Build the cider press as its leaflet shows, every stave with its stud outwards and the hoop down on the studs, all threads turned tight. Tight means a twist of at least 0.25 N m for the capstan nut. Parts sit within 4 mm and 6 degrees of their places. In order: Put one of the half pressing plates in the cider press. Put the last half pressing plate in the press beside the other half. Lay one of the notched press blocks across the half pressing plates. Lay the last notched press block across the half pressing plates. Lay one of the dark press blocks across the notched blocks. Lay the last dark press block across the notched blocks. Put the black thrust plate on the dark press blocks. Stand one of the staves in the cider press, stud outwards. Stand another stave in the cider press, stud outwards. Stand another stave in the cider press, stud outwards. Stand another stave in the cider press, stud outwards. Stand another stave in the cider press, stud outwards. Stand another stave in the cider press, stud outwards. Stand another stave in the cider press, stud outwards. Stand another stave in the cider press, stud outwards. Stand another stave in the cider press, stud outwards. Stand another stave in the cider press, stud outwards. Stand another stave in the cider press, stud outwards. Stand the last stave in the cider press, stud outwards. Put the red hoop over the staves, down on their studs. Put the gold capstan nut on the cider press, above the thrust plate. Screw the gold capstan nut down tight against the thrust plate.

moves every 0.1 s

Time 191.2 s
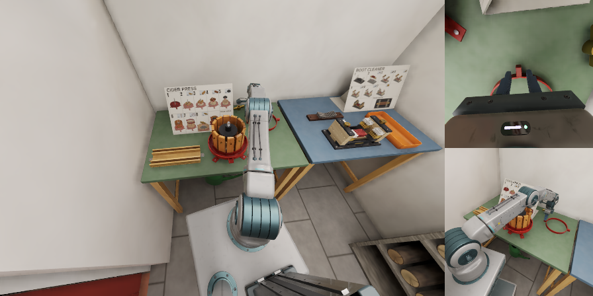C553 R548686452499600499489500599032e535599370

R499516500
R500514500
R500511501
R500508500
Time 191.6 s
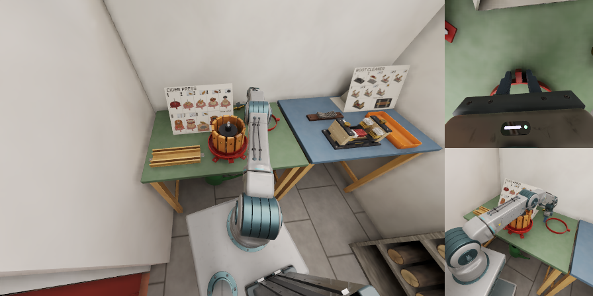C553 R548693452499600500489500599032e536603371

hold
hold
hold
R500500500500500500468
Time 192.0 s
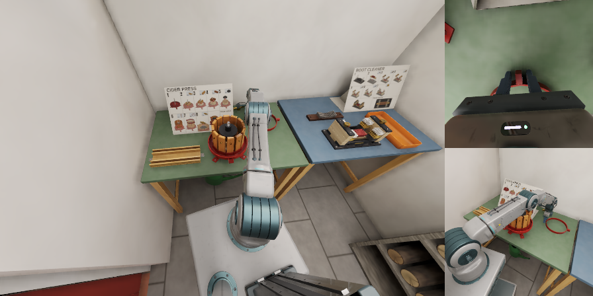C553 R548694452499600500489500599032e535603371

hold
hold
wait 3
R500487500
R499472499
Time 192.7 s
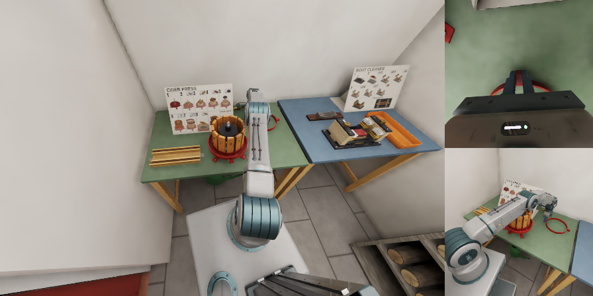C553 R547693452499600499489501599013e536603371

R498452498e493465494
R495441495
R490435491
R485436486
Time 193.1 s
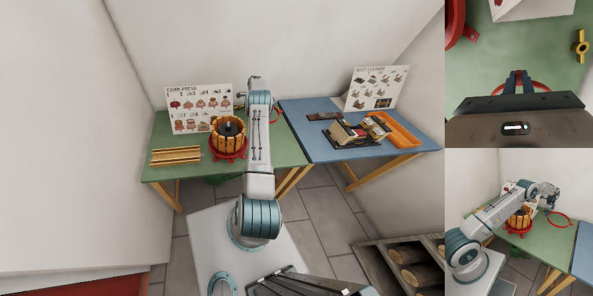C553 R545671450499600500489500599013e533586367

R478441480499500499500
R472446475
R465453470
R460460466
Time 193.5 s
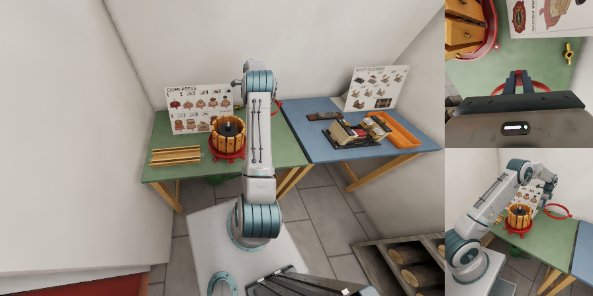C553 R534649441499600499489500599013e526564357

R455469462
R453475460500500500500
R452479458
R451482458
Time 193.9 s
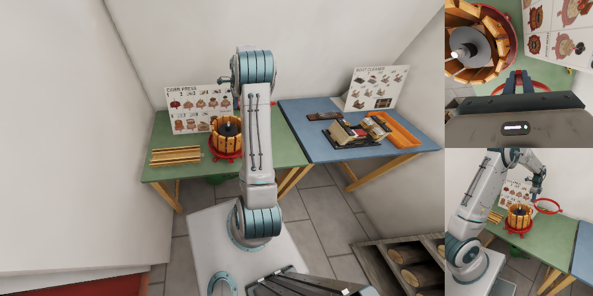C553 R516638425499600500489500599013e518547343

R450484457
R450486457
R451489456
R453495456
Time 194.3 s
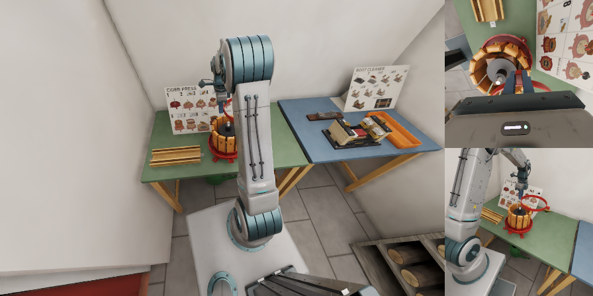C553 R495632408499600500489500599013e511537329

R458505459
R465514465e486493483
R477520477e488499493
R489520489e492502501
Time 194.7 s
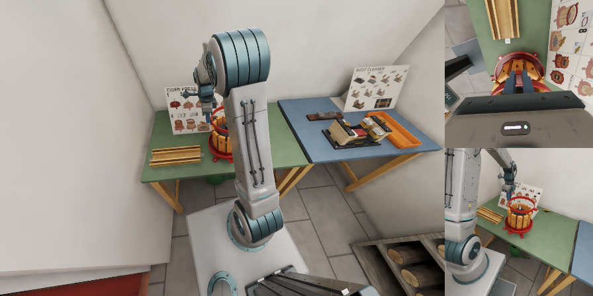C553 R482636394499600500489500599013e506533322

R498513497e496503504
R500505500
hold
hold
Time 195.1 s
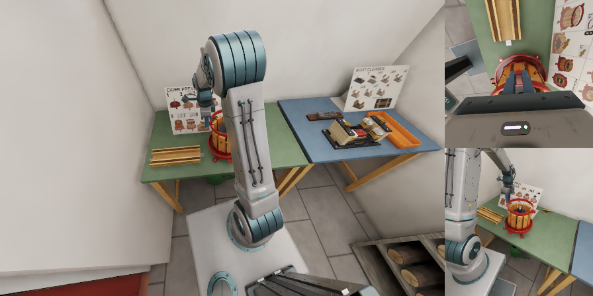C553 R480640393499600499489501599013e505534323

R500505500
R500512499500500499500
R500516499
R500517500
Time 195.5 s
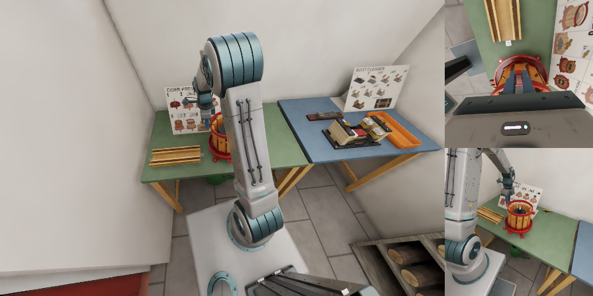C553 R480644393499600499489501599013e504535324

R500516500
R500516500
R500514500
R501512500
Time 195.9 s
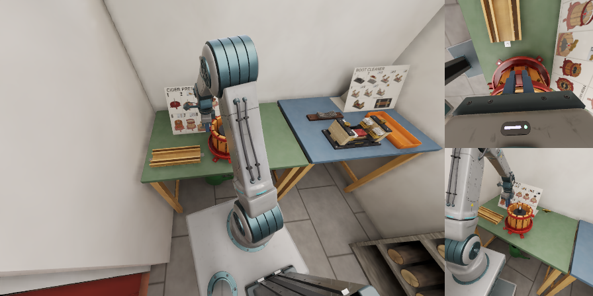C553 R480651393499600499489501599013e503537328

hold
R500502500
hold
hold
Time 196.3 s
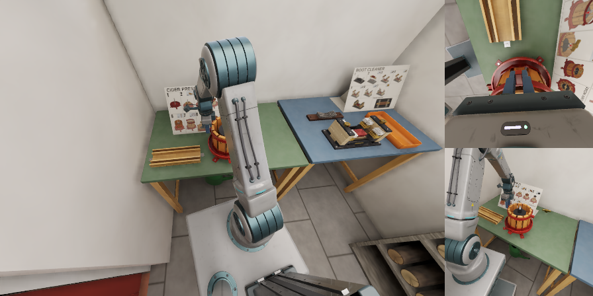C553 R480653393500600499489501599013e503538328

R500500500500500500511
hold
hold
hold
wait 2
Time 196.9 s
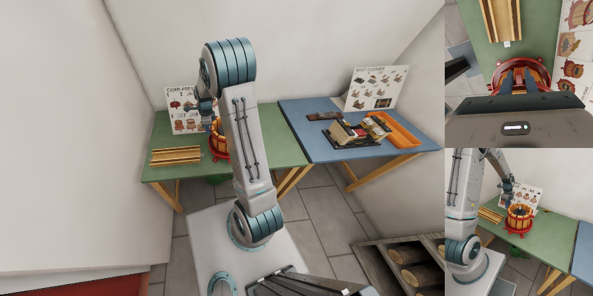C553 R480653393500600499489501599024e503538329

R501490500
R501479500
R500465500
R500459499
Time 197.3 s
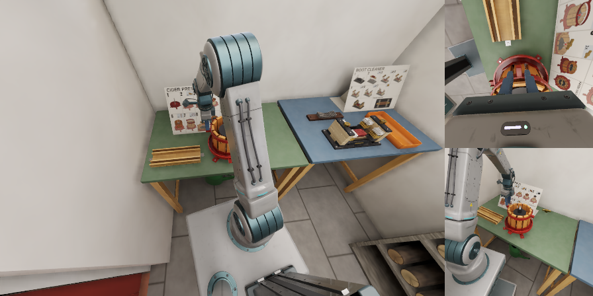C553 R480645393500600499489501599024e504536325

R500462500
R500471499
R500484500
R500494500
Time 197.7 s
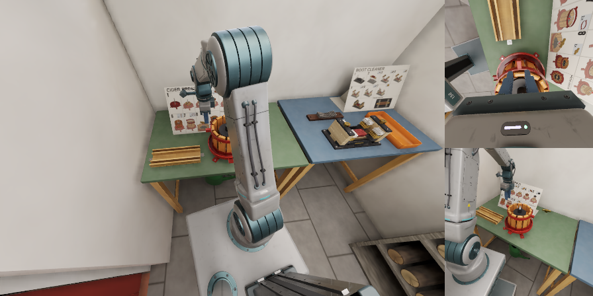C553 R480633393500600499489501599024e506532320

hold
hold
B501500499
B509500491
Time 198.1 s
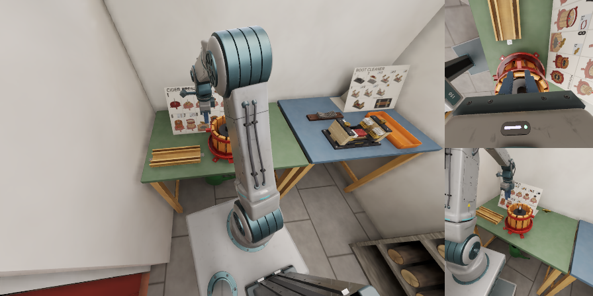C553 R480633393500600499489501599024e506532320

B523500477
B539498458
B551497440
R502501503 B557496433
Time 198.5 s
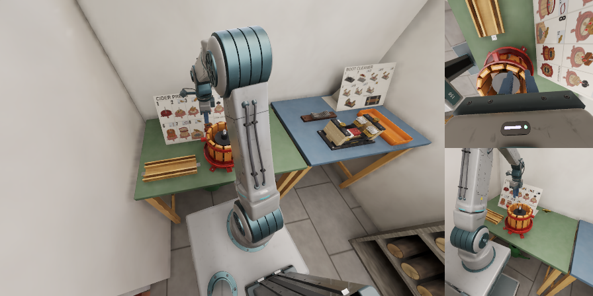C553 R480633393500600500489500599024e507532320

R502500501 B556496437
R501500500500501500500 B549496444
R501499499 B536497459
R500499498 B519498478
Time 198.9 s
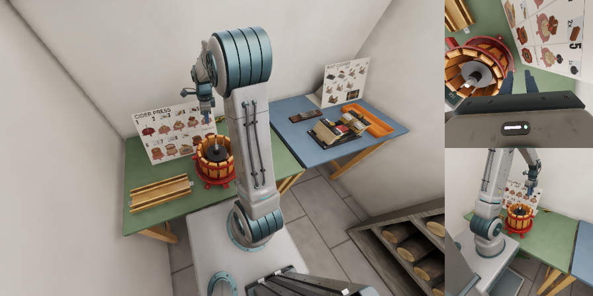C553 R481633393500600499490501599024e506532318

R499498497
hold
R499499499500499500500
hold
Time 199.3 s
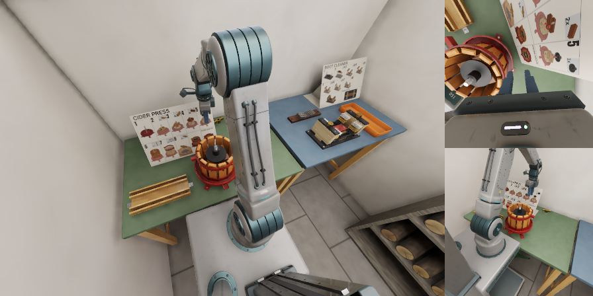C553 R480633393500600499489501599024e506532320

hold
hold
hold
hold
R507506507500499500533 B500500500
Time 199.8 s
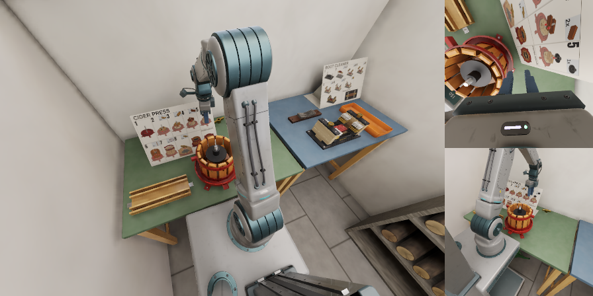C553 R480633393500600499489501599024e506532320

R516513516500498500500
R527523528500494500500
R534529535501489500500
R538532539502485500500
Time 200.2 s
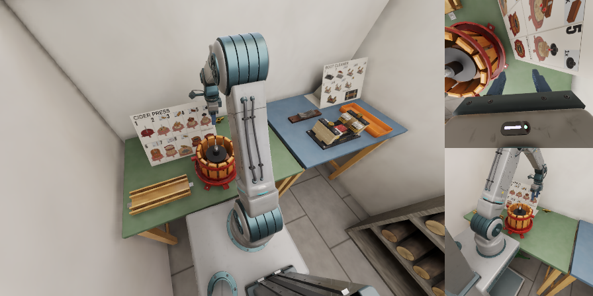C553 R489641402500600499481501598057e508537329

R537532540502484500500
R531534544501484500500
R522535547501485500500
R510536551502485500500
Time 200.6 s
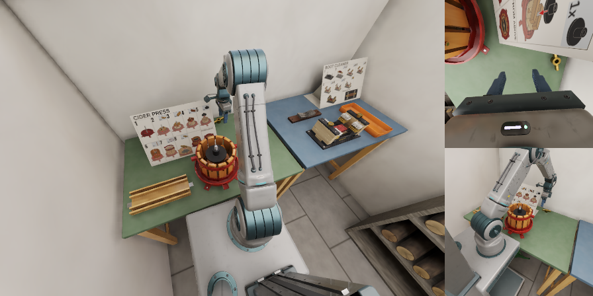C553 R502655420499600500459499591057e514550345

R499535552502484501500
R489534553502485501500
R483533552502487501500
R481533548501492500500
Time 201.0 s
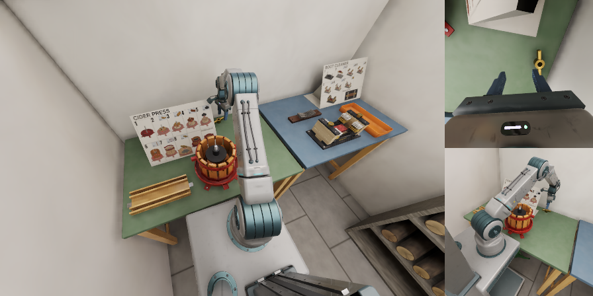C553 R500669441497600502442497581057e514572361

R483533541501496500500
R488530528
R493523514
R496512505
